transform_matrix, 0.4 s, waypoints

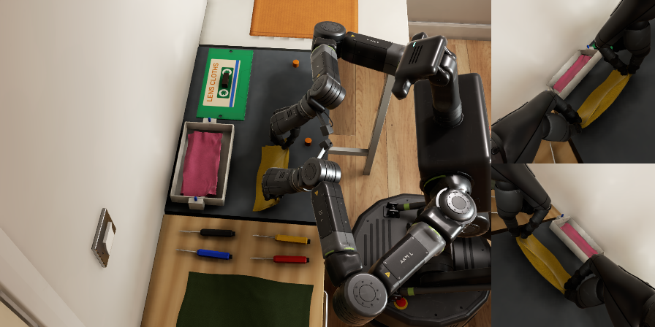R 508 -27 57, 6 1 -100, 97 23 6, 0, tips 15 35 126, 23 45 124, 8 50 126, -9 40 60, -21 40 55. L 512 135 58, 6 -2 -100, -96 29 -6, 0, tips 16 -38 126, 24 -51 126, 9 -50 127, -10 -40 61, -21 -40 55. Base. Camera 463 919 1399, 9 -54 -84, -99 -11 -4
right matrix: -0.227 0.972 0.057 0.508 0.974 0.227 0.008 -0.027 -0.005 0.058 -0.998 0.057; gripper: 0.000; thumb: 0.015 0.035 0.126; index: 0.023 0.045 0.124; middle: 0.008 0.050 0.126; ring: -0.009 0.040 0.060; little: -0.021 0.040 0.055
left matrix: -0.291 -0.955 0.057 0.512 -0.957 0.290 -0.020 0.135 0.003 -0.060 -0.998 0.058; gripper: 0.000; thumb: 0.016 -0.038 0.126; index: 0.024 -0.051 0.126; middle: 0.009 -0.050 0.127; ring: -0.010 -0.040 0.061; little: -0.021 -0.040 0.055
base: 0.000 0.000 0.000

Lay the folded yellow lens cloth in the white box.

right matrix: -0.228 0.972 0.061 0.510 0.974 0.228 0.010 -0.027 -0.004 0.061 -0.998 0.060; thumb: 0.017 0.055 0.119; index: 0.022 0.041 0.121; middle: 0.006 0.042 0.122; ring: -0.010 0.041 0.058; little: -0.021 0.041 0.051
left matrix: -0.292 -0.955 0.060 0.514 -0.957 0.291 -0.019 0.135 0.001 -0.063 -0.998 0.060; thumb: 0.017 -0.058 0.119; index: 0.022 -0.043 0.123; middle: 0.005 -0.039 0.121; ring: -0.010 -0.040 0.058; little: -0.021 -0.041 0.051
